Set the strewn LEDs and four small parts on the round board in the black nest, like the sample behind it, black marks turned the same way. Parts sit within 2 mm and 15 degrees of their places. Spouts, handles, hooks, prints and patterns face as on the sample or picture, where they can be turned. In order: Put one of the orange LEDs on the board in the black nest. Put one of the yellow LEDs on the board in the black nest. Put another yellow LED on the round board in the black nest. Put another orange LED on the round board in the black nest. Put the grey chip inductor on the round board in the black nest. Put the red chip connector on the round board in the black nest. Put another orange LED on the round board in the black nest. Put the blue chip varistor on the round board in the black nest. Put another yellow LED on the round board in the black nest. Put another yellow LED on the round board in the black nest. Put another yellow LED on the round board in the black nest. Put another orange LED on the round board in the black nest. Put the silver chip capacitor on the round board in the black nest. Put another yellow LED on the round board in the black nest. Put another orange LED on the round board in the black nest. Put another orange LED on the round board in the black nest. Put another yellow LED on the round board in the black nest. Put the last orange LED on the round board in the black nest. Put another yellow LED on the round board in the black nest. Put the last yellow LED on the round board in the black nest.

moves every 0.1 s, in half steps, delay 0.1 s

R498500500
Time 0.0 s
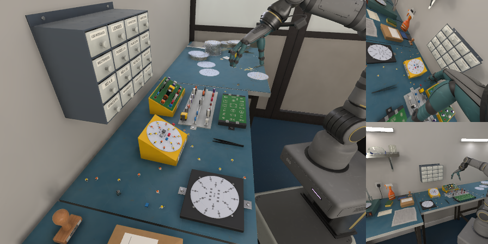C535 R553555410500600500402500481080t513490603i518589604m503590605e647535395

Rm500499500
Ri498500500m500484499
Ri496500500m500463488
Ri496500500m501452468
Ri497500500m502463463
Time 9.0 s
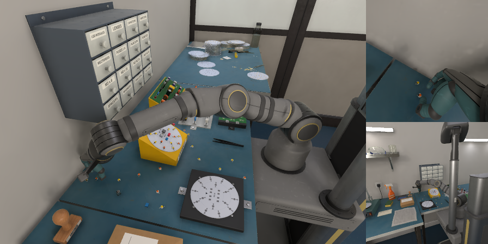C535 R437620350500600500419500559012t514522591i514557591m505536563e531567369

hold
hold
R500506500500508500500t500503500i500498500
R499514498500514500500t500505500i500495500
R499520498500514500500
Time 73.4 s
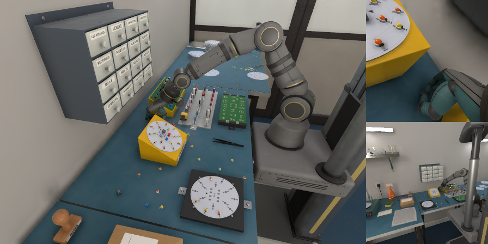C535 R474621419500600500400500493002t515526590i515547592m505536558e569538426

R522442473
R534430459500504500500
R545418443500506500500
R549412433500508500500
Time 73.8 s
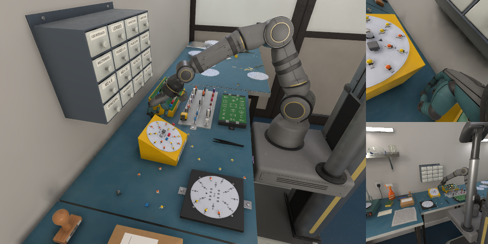C535 R478610413500600500400500495002t514526590i515547592m506536558e577532421

R554418419500510500500
R554432409500510500500
R555460396499512498500
R554486389499512498500
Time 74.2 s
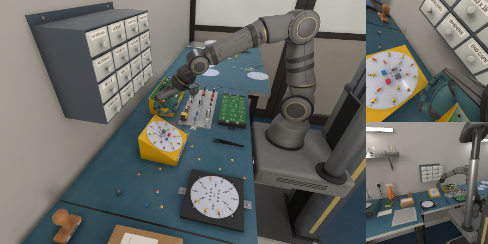C535 R487598399499600500400499501002t514526590i515547592m506536558e588527411

R553510385499514498500
R552520383500512500500
R552526383500512500500
R553528385500512500500
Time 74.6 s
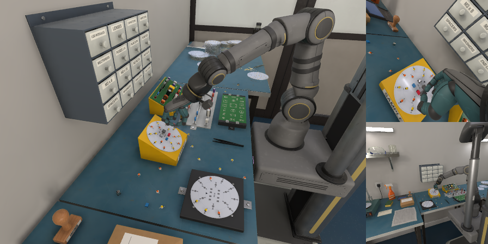C535 R496600379500600500400500508002t514526590i515547592m506536558e592526406

R557530387500514500500
R560532390500514500500
R564532392498512501500
R565534393497512500500
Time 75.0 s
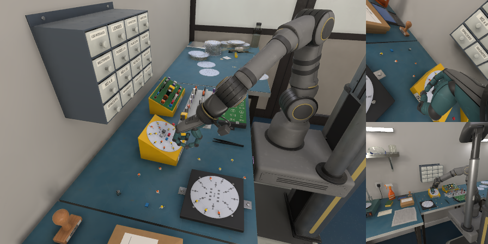C535 R506605360500600501401499516002t514526590i515547592m506536558e589527403

R568534394497512500500
R566536398499512498500
R558532411500510500500
R545530431500510500500
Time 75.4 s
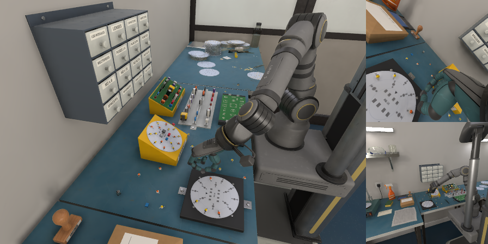C535 R517611343500600500402500522002t514526590i515547592m506536558e582529398

R526524461
R510522483
R500514500
R496510505
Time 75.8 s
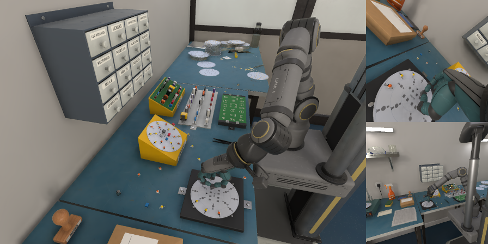C535 R521615337500600500403499525002t514526590i515547592m506536558e578531395

hold
hold
hold
hold
R500504500500502500500e488504501
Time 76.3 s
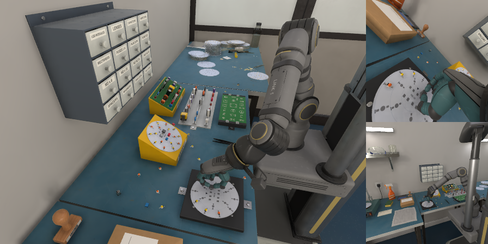C535 R520616338500600500403500525002t514526590i515547592m506536558e578532395

R500510500500504500500
R498514501
R500514503
hold
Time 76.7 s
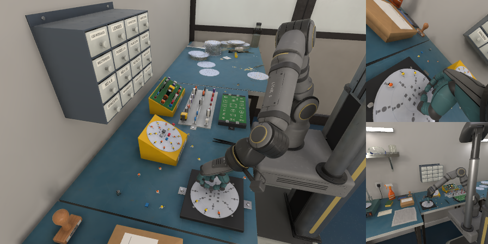C535 R520618337500600500404499527002t514526590i515547592m506536558e576532395

R501504502
hold
hold
Rt500501500i500499500
Rt500500501i500499500
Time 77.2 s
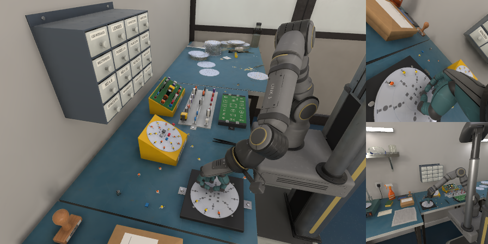C535 R520619337500600500404499527002t514526590i515547592m506536558e576533395

Rt500499500i500501500
Rt500498500i500502500
Rt500497500i500503500
Rt500494500i499509500m500500502
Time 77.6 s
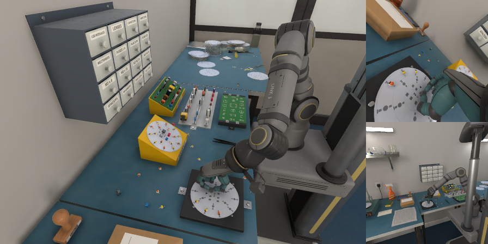C535 R520619337500600500404499527005t514525591i515548592m506536558e576533395

Rt499494500i498510500m500500503
Rt500497500i499508500m500500504
hold
hold
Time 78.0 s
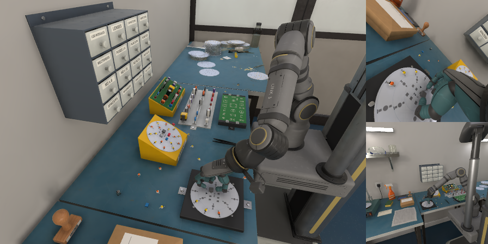C535 R520619337500600500404499527014t514520591i514558592m506536562e576533395

R498496501
R498492501
R496484508500502500500
R493476520499506498500
R485470544499512498500
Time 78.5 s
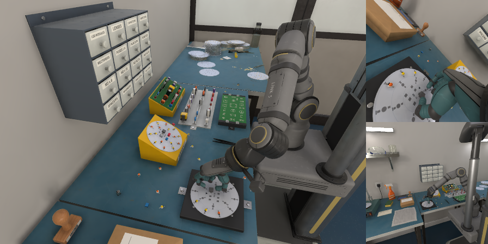C535 R520617338500600500404500528014t514520591i514558592m506536562e577532395

R475468569499518498500m500500501
R463468593500524500500
R454466612500528500500
R451466622500532500500
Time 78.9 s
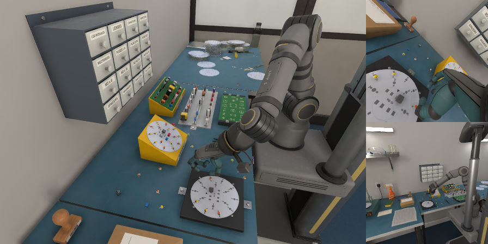C535 R515611351500600500408500539014t514520591i514558592m506536563e583529400

R451464627500534500500
R452468629500534500500
R452470632500534500500
R453476631500534500500
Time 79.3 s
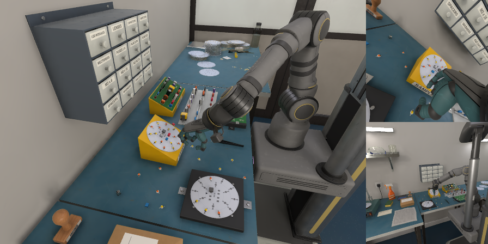C535 R506606373500600499417501556014t514520591i514558592m506536563e588527403

R454482632501532502500
R459498631501532502500
R460518630501532502500
R462540626502532499500
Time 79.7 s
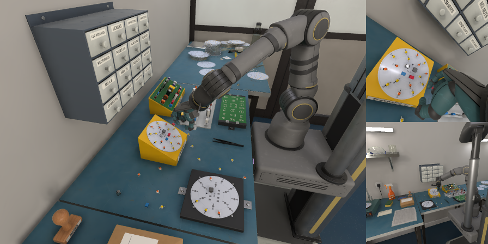C535 R499605395499600499429500571014t514520591i514558592m506536563e587527406

R463558620502532499500
R466562608500526500500
R473558588500522500500
R484546565500514500500
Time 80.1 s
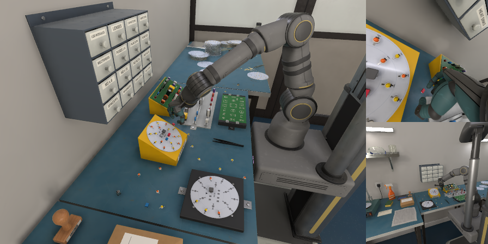C535 R493614413500600500442500581014t514520591i514558592m506536563e578530410

R491534542
R496522525501504502500
R498512514
R499506508
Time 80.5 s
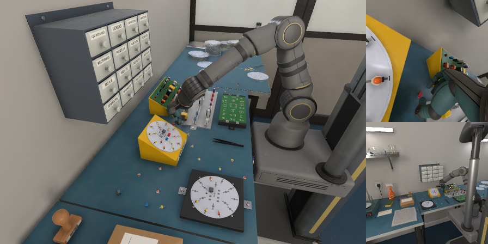C535 R492619419500600500445500583014t514520591i514558592m506536563e575532412

hold
hold
R500500500
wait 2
R498508501t500505500i500495500
R497514500500498500500
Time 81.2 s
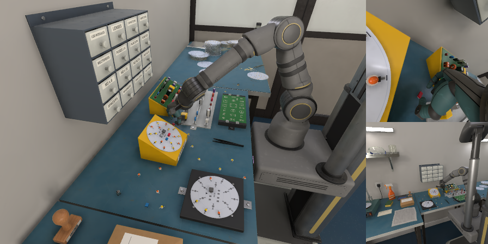C535 R492620419500600500445500584014t514520591i514558592m506536563e575532412

R497518500i500495500
R497516500i501494500
Rt500502500i501494500
R500506500i501494500
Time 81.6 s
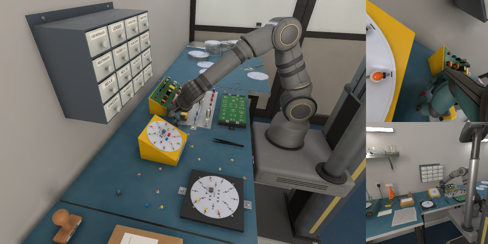C535 R492622419500600500444500583006t514525591i515551592m506536563e573533412

Rt500502500i500494500
Rt500503500i500494500
Rt500500499i500498498
Rt500501499m500500498
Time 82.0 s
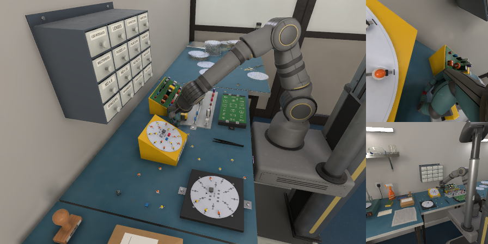C535 R492623419500600500444500583002t514526591i515547593m506536563e573533412

Rm500500497
Rt501504499i501496499
Rm500500497
R498498501
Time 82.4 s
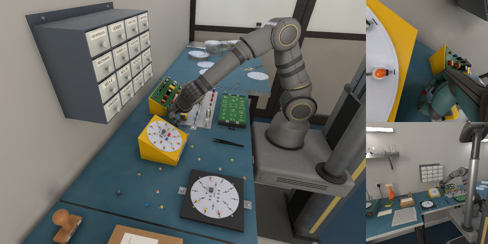C535 R492623419500600500444500583002t515526590i516547592m506536560e573533412

R498492501
R500484500
R501474494500496500500
R502464486500488500500
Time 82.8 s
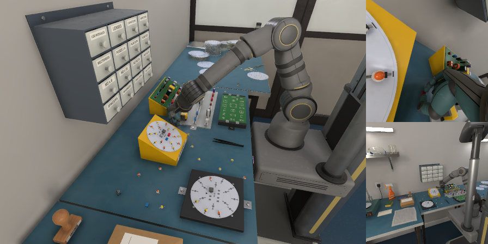C535 R492621419500600500444500583002t515526591i516546593m506536558e574532412

R501456472500478500500
R504450459500468500500
R503446448500460500500
R505442441499454498500
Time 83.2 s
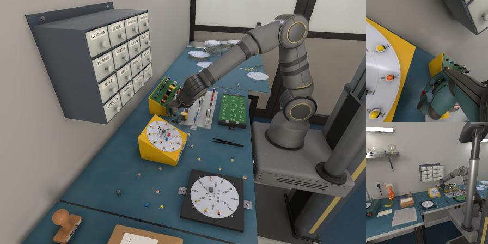C535 R492614414500600500434500575002t515526591i516546593m506536558e580529410

R505442436499452498500
R505444434499452498500
R505454434498452501500
R505462431498450501500
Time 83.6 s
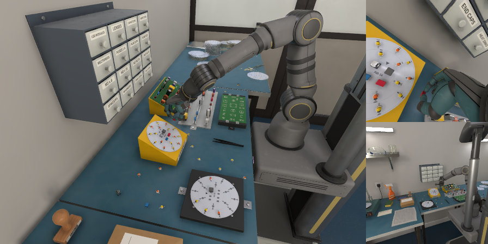C535 R493605403500600500416500554002t515526591i516546593m506536558e587527408

R507476432500450500500
R505484431500450500500
R505494431500452500500
R505500431497452500500
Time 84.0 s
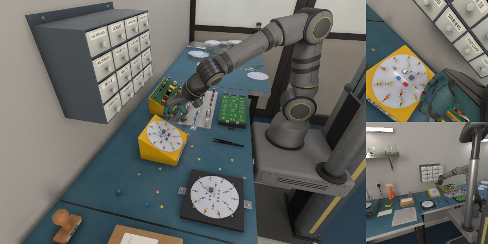C535 R494600391500600500404500528002t515526591i516546593m506536558e591526407

R508506431499452498500
R511510432499450498500
R514512432500450500500
R517512432498450501500
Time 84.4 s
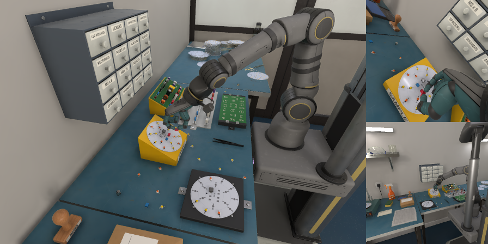C535 R496601379500600500400500500002t515526591i516546593m506536558e591526407

R519512433498450501500
R522512433500450500500
R526514435500452500500
R530514437500452500500e487502512
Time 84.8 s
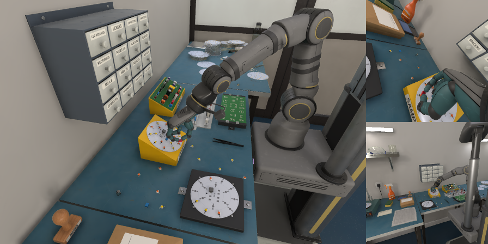C535 R499604368500600500404500471002t515526591i516546593m506536558e590526407

R534516439499450498500e484504515
R535516441499450498500
R538516441499450498500
R541516442500450500500
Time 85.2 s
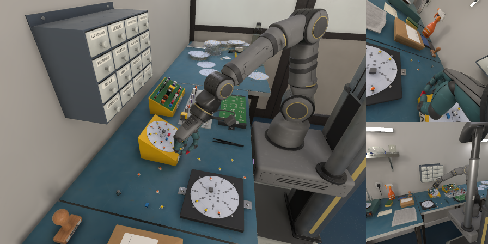C535 R505606357500600500416500446002t515526591i516546593m506536558e587527409

R546516445500450500500
R549516445500450500500
R551518449499452498500
R553518450497452500500
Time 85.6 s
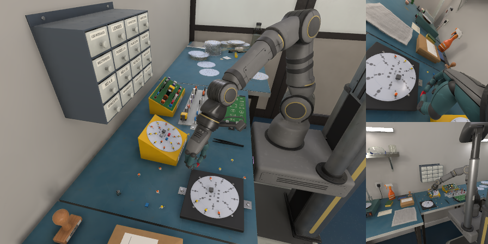C535 R513609348500600501435501424002t515526591i516546593m506536558e583528412

R555518453499452498500
R555518456500452500500
R550516463500458500500
R539516468499466498500
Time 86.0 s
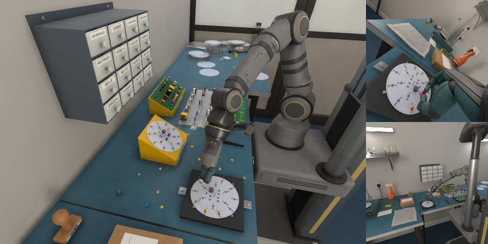C535 R522612340500600501459501409002t515526591i516546593m506536558e578531415

R523516478499478498500
R508516484499486498500
R498514491
R496508495
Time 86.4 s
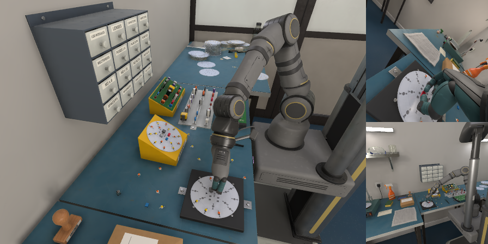C535 R526615335500600500471500404002t515526591i516546593m506536558e573533416

hold
hold
hold
R498506501500498500500
R498512501500496500500
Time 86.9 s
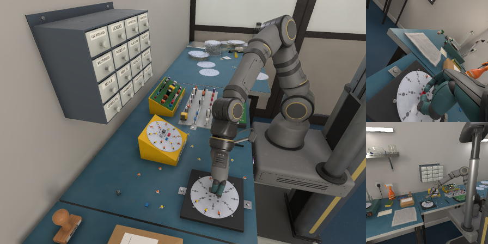C535 R525616335501600500472500404002t515526591i516546593m506536558e572533416

R498516501
R498512501
R500508500
hold
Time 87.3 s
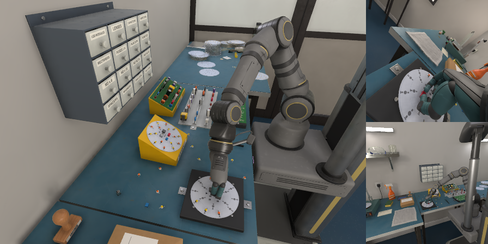C535 R525618335501600500473500404002t515526591i516546593m506536558e571534416

hold
hold
Rt500502499i500498499m500500499
Rt500501500i500499500
